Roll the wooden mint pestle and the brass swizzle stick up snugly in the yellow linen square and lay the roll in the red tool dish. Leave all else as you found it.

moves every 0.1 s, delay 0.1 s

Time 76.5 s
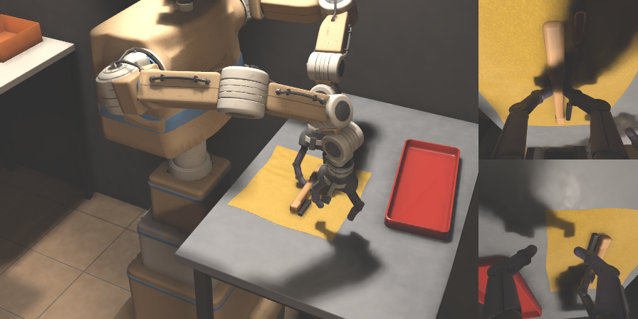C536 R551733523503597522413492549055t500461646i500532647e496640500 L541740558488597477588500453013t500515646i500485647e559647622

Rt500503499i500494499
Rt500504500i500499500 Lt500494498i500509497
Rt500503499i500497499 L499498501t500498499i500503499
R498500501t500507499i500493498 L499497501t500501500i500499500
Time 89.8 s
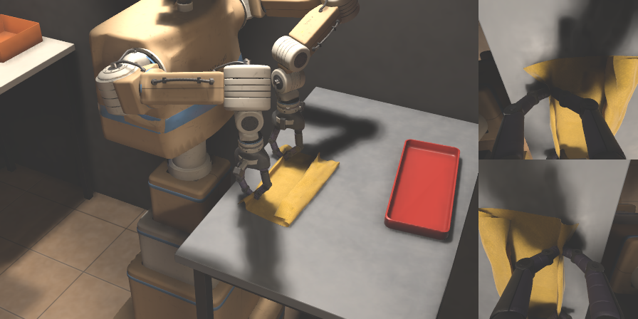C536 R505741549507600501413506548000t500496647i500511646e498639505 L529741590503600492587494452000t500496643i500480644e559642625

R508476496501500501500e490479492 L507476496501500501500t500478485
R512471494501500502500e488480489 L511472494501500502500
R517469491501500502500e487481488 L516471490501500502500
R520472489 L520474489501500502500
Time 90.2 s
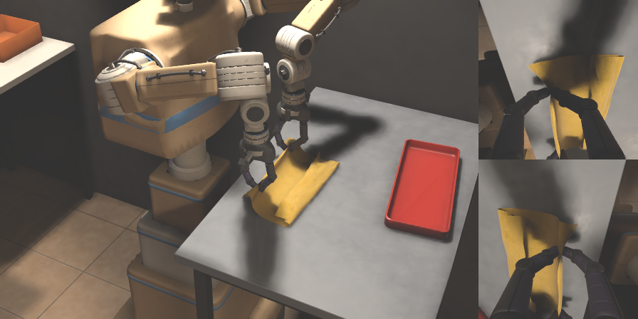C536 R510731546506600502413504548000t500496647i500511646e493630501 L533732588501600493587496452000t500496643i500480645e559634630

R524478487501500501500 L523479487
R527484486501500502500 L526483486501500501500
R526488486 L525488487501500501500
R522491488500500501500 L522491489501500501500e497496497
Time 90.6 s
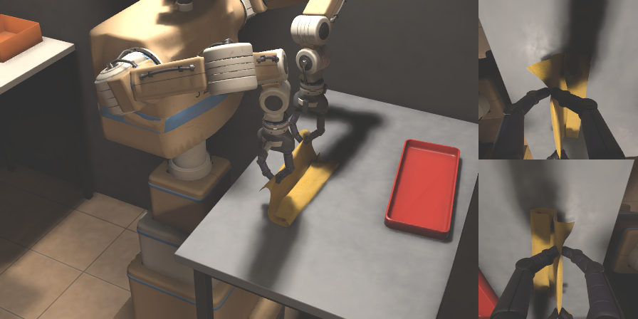C536 R521723540503600504413501549000t500496647i500511646e490627499 L544723581499600495587499452000t500496643i500480645e559630632

R513494493 L512495493500500501500e497497496
L503497498
hold
hold
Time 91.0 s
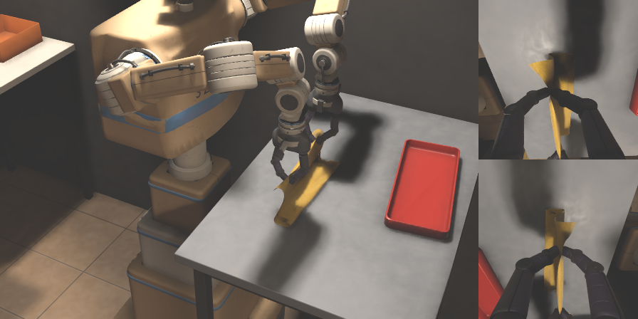C536 R526721537502600504413500548000t500496647i500511646e490627499 L549722579497600495587500452000t500496643i500480645e558629631

hold
hold
R510501494 L511499493
R521503488 L524499487
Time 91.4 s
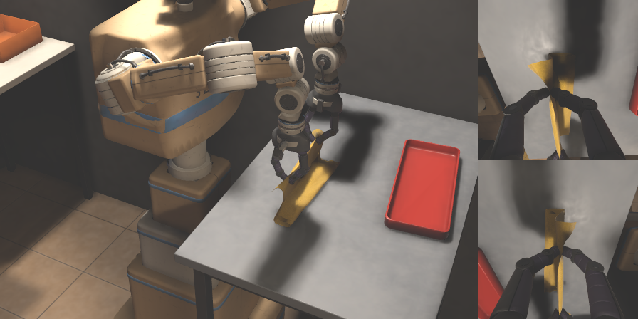C536 R526721537502600504412500548000t500496647i500511646e491627499 L549722579497600495587500451000t500496643i500480645e558629630

R525507486 L529502485
R524511487 L528506485
R522516489 L525513486500500499500
R518519490 L521520488
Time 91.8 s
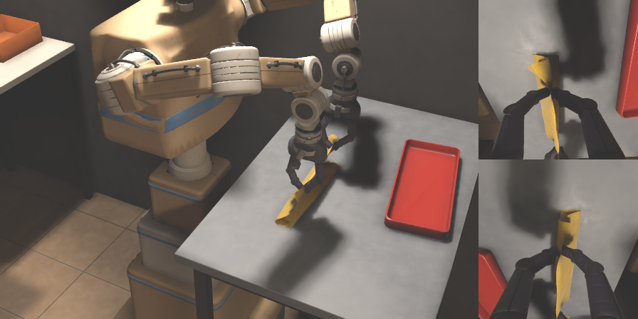C536 R537726531502600504413500548000t500496647i500511646e494632502 L562724571497600496587501452000t500496643i500480645e556633624

R514523492500500499500 L516525491
R510526495 L512528494
R505525497 L507528497
R502520499 L503523499
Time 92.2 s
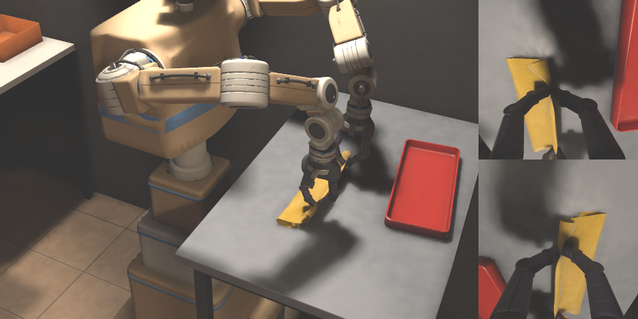C536 R543737528502600504413500548000t500496647i500511646e498641504 L569736568497600496587501451000t500496643i500480645e556643618

R500511500 L500513500
hold
L498499501
hold
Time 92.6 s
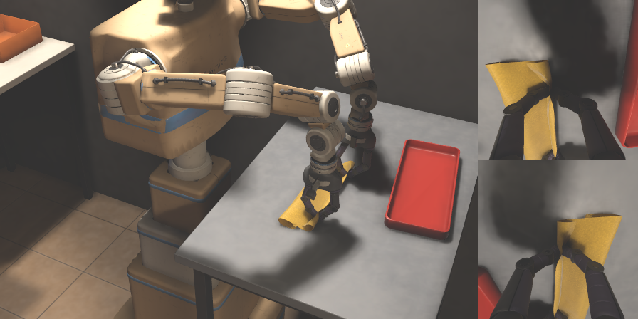C536 R544741527502600504413500548000t500496647i500511646e498643504 L570741567498600496587500451000t500496643i500480645e556646618

hold
R499499500t500529481i500460473 L500499500t500480486i500536482
R501498499t500513490i500476485 L502498500t500496495i500523490
R503498498t500484499i500507498 L504497499t500525503i500498500
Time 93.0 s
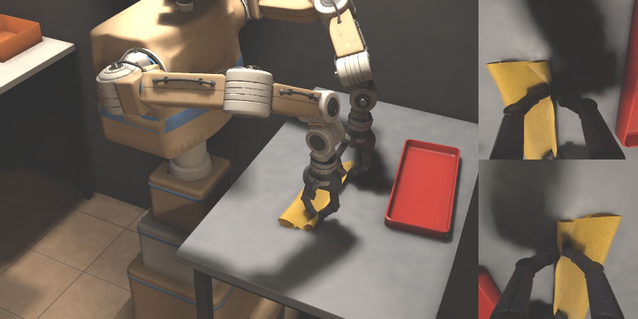C536 R544741527503600504413500548000t500496647i500510646e498643504 L570741567498600496587500452000t500496643i500480645e556646617

R505498498t500470500i500528500 L506497497t500541504i500481502
R508497496t500469501i500534501 L509496495t500540503i500474503
R510495494t500475500i500527502 L510493494t500526500i500480502
R506488496t500488499i500511500 L504486498t500510499
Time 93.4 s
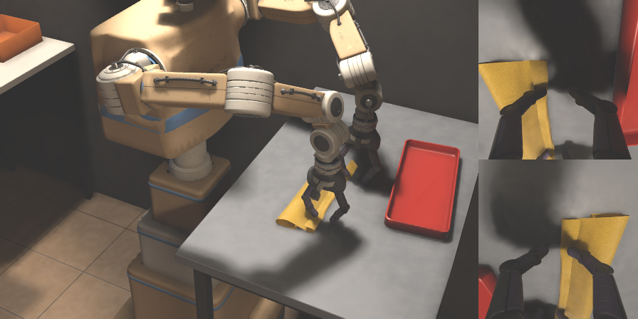C536 R547740525502600504413500549051t500467646i500534646e499644506 L574740565498600496587500452054t500535646i500464647e554646614

R500481500t500496500 L495479502499500500500i500498500
R489481507502500499500e493485491 L482482508497500501500
R480484514504500498500e489486483 L472488513495500503500
R475491518506500497500e487493477 L467494514494500504500
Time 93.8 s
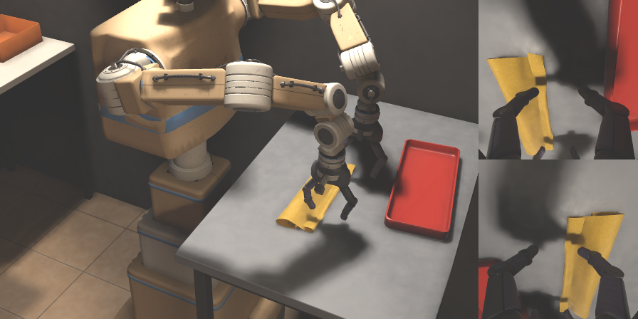C536 R546734526504600506413500548064t500460646i500540646e496638502 L570733566497600493587499451064t500541646i500460647e558641622

R473496520507500496500e487498475 L466496514494500504500e513496530
R474497518507500497500 L469498512494500504500e510498524
R478498515506500498500 L473498510495500504500
R487499509504500499500 L483499507
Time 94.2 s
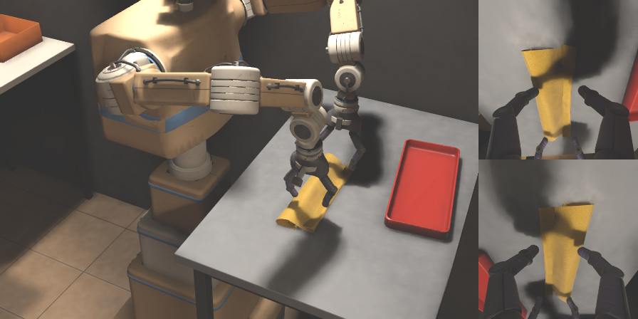C536 R535732535510598516413501549064t500460646i500540646e491637493 L555732572491598483588499452064t500541646i500460647e563639634

R495498504 L494499503499500501500
hold
hold
R499499500
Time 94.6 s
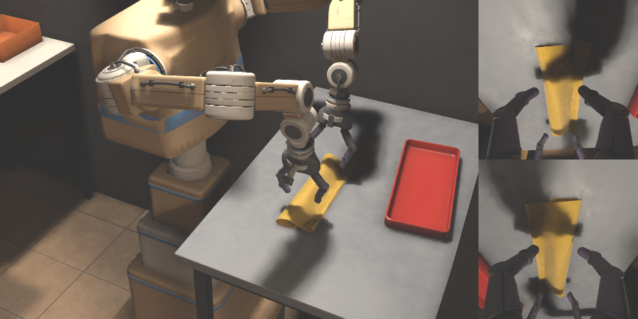C536 R534732536510598518413500549064t500460646i500540646e490637492 L554732572490598482588500452064t500541646i500460647e563639635

hold
R499500500
hold
hold
R499499500
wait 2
R496509502500501499500 L497509502500501500500
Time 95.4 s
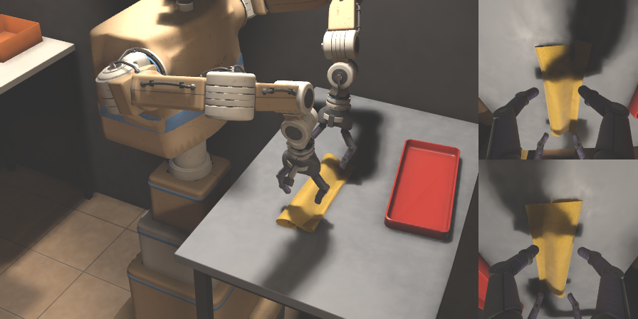C536 R534732536510598518413500549064t500460646i500540646e490637492 L554732572490598482588500452064t500541646i500460647e563639635

R494519503 L495520503500502500500
R495521502501501500500 L497522502
R498517501 L499517501
R499509501 L499509501
